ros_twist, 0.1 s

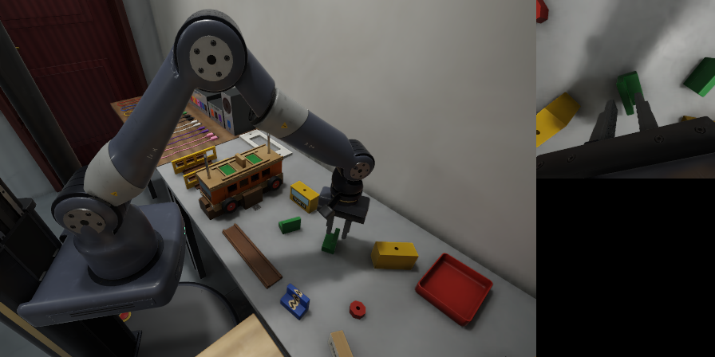R 577 -7 63, 0 0 -100, -84 55 0, 28. Base. Camera 337 -426 594, 12 78 -62, 99 -16 -2

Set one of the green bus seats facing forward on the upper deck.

twist: {linear: {x: 0.000, y: 0.000, z: -0.064}, angular: {x: 0.00, y: 0.00, z: 0.00}}
gripper: {position: 0.028}
cmd_vel: {linear: {x: 0.000, y: 0.000}, angular: {z: 0.00}}
